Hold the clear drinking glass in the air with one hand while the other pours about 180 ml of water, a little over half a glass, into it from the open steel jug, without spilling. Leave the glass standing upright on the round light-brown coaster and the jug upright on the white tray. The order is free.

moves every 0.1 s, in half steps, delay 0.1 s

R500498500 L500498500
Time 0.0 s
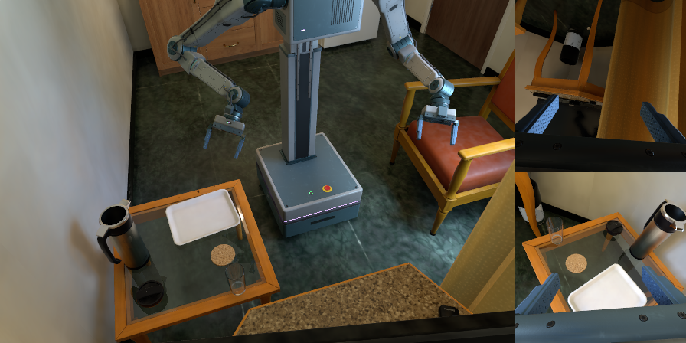C545 R451728504464566433407472523110e412673607 L651732511476551417597511478110e649703645

R493498499497500500500
R483498495493502502500
R463500491486506504500 L500498503
R441502483479508506500
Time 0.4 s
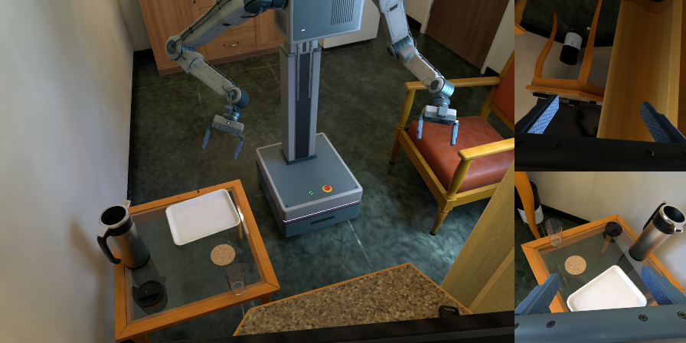C545 R448728503463563432407472525110e410671606 L651732510476551417597511478110e649703645

R415504473472510508500
R394504466465508509500
R380506461460506510500
R371506459458502508500
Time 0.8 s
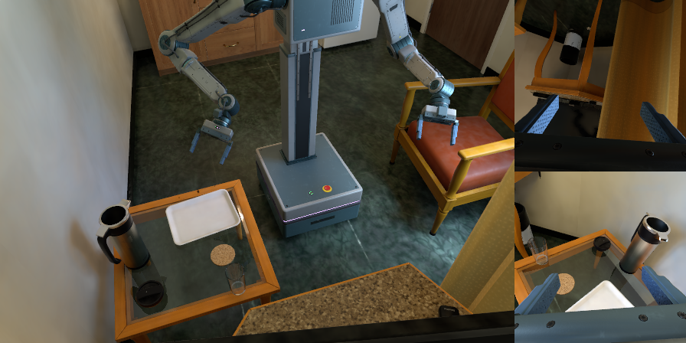C545 R433729498457548424410473534110e404663602 L651732511476551417597511478110e649703645

R371506459459498507500
R371506459462496507500
R371506459465492504500
R371508459467492501500
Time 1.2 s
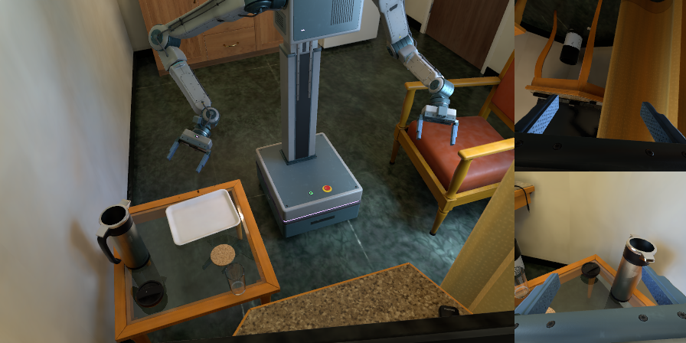C545 R412731491457529414410478538110e399656596 L651732511476551417597511478110e649703645

R370508461470490498500
R371510462473492495500
R371510462475492492500
R371512462478496489500
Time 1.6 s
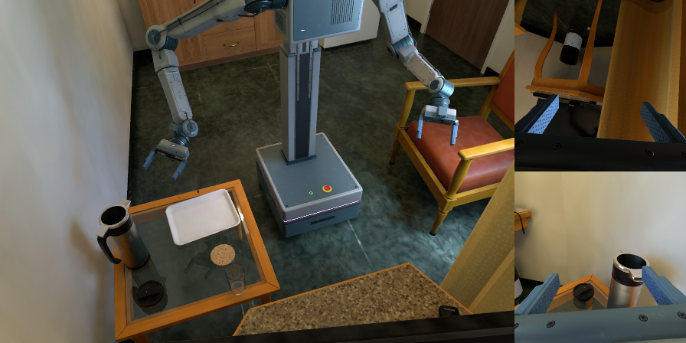C545 R390732484462515409408486536110e399656592 L651732511476551417597511478110e649703645

R377512464482498487500
R387512468486500485500
R409510476489502488500
R432506483492502491500
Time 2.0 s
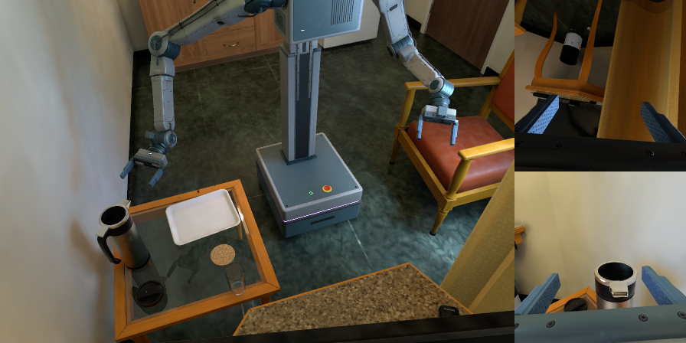C545 R371735478465510407406496535110e401661588 L651732511476551417597511478110e649703645

R458502490495502493500
hold
hold
hold
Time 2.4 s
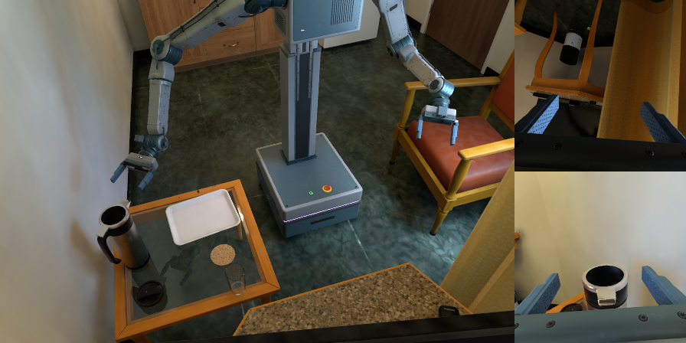C545 R366736477464509407407500536110e402664586 L651732511476551417597510478110e649703645

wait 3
R502494501
R503494503
hold
hold
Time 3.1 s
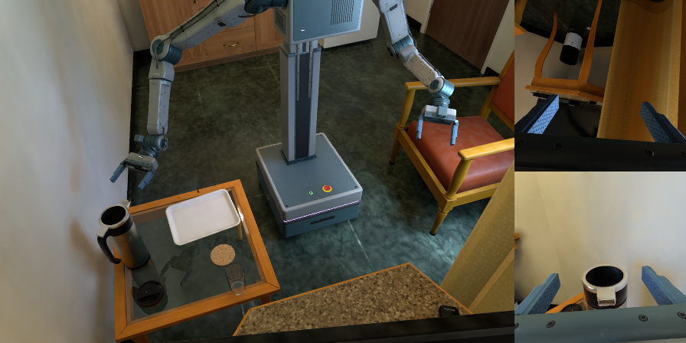C545 R366735477464509407407500536110e402663587 L651732511476551417597511478110e649703645

R500496503
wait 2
L502500501
R502504501e500508500 L502506501e500508500
R502514501e500520500 L502516501e500518500
R502530501e500534500 L502530501e500534500
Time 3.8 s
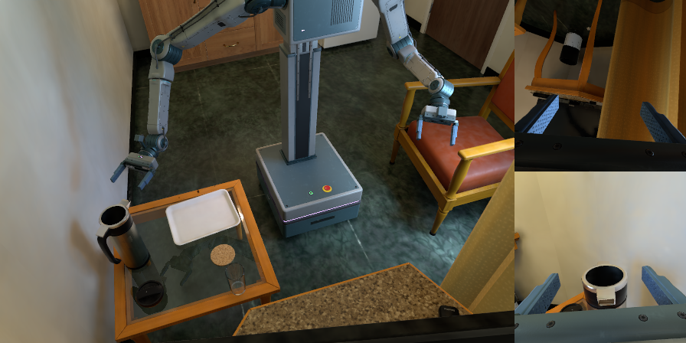C545 R366736477464509407407500536110e402664587 L651734511476551417597510478110e649704645

R502542501e502548501 L500544500e498546499
R502556501e507562501 L500558500e496554499
R502562501e510568501 L502564501e493556499
R502556501e506562500 L502558501e497554500
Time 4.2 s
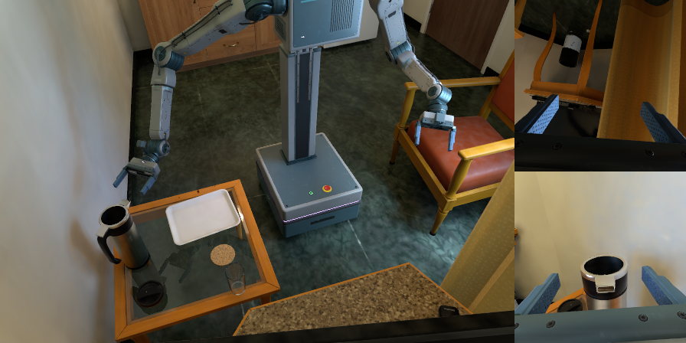C545 R366745477464509407407500536110e403673587 L651742510476551417597511478110e649712645

R502550501e503556500 L502552501e499554502
R502548501e500554500 L500550503e500552500
R500548503e500552500 L500550503e502552501
R499550502e500554500 L500552503e500554500
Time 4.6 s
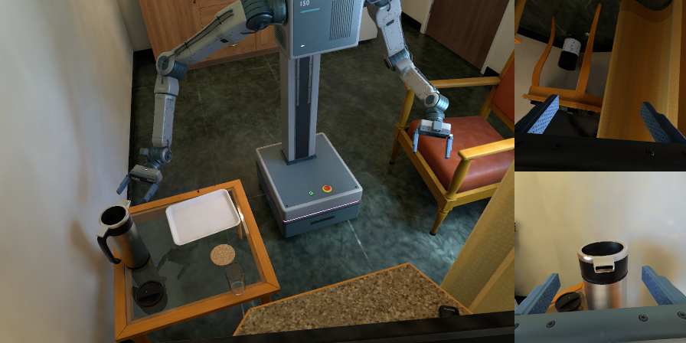C545 R366754477464509407407500536110e403682587 L651751511476551417597511478110e648720645

R499552502e500556500 L502552501e500554500
R502548501e500554500 L502552501e500554500
R502548501e500554500 L502552501e500552500
R502546501e497550500 L502548501e502552501
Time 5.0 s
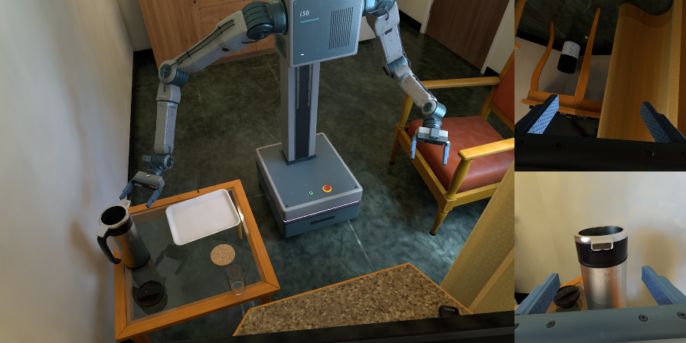C545 R366763477464509407407500536110e403691587 L651760511476551417597510478110e648729645

R502548501e500554500 L502550501e502554501
R502548501e497552500 L502548501e502554501
R502550501e500554500 L502552501e500554500
R502548501e500554500 L502550501e500554500
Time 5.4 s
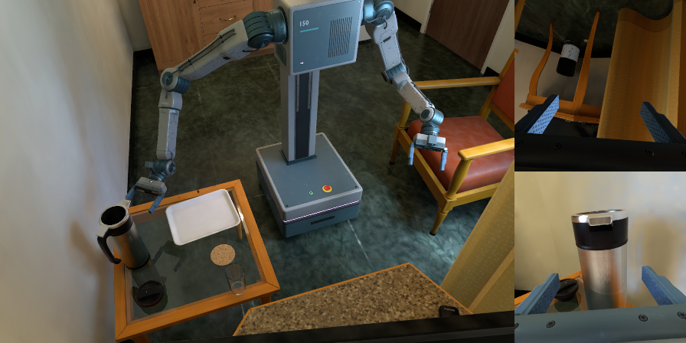C545 R366771477464509407407500536110e403700587 L651768511476551417597511478110e649738645

R502548501e500552500 L502550501e500552500
R500542500e496546499 L500544500e503552500
R499532502e490534499 L500534500e507546501
R500518500 L500520503e506530502
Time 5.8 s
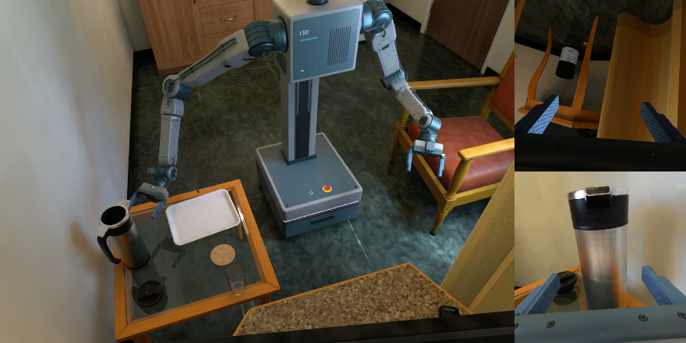C545 R366779477464509407407500536110e402707587 L651776510476551417597511478110e649746645

R502506501
hold
hold
L500500500
hold
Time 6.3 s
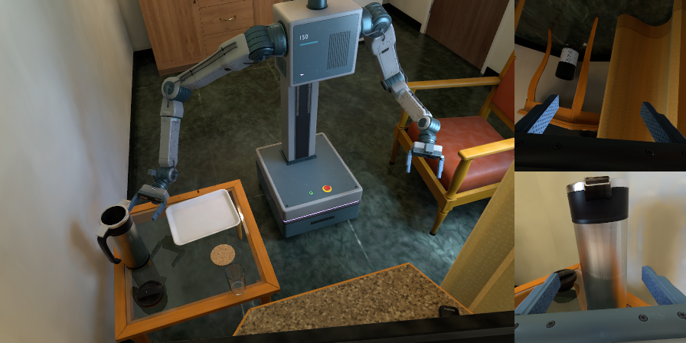C545 R366780477464509407407500536110e402708587 L651777511476551417597510478110e649748645

hold
R497500495
R492500485
R484504470500498500500
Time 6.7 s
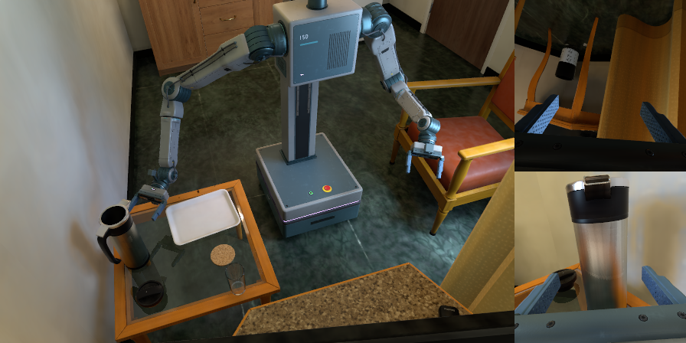C545 R366780476464509407407500536110e402709586 L651777511476551417597511478110e649748645

R479506457
R472510444500498500500
R469510435500498500500
R470508431
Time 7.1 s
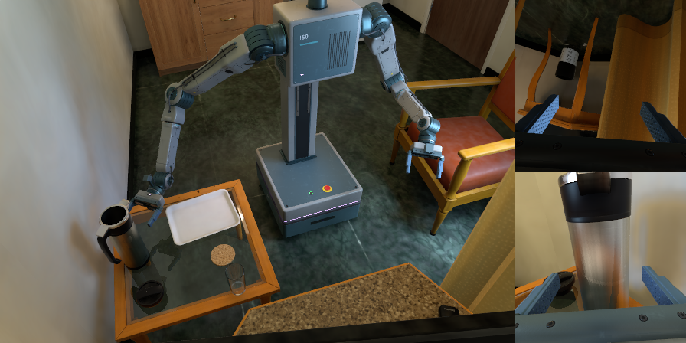C545 R362782467465509407406500535110e406715580 L651777511476551417597511478110e649748645

R473508434
R477506438
R481504446
R484502457
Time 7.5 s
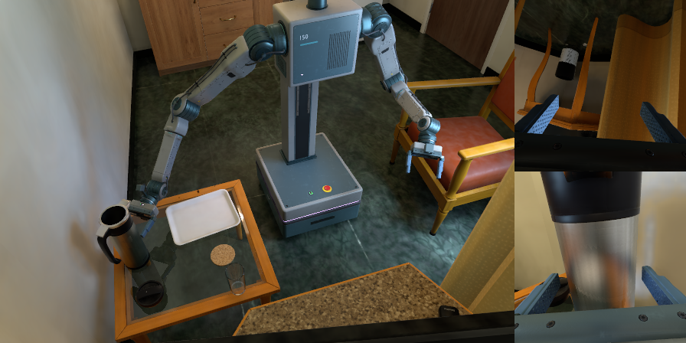C545 R357784457466509406406500534110e412722570 L651777511476551417597511478110e649748645

R486500467
R491500476
R495498485
R498498493
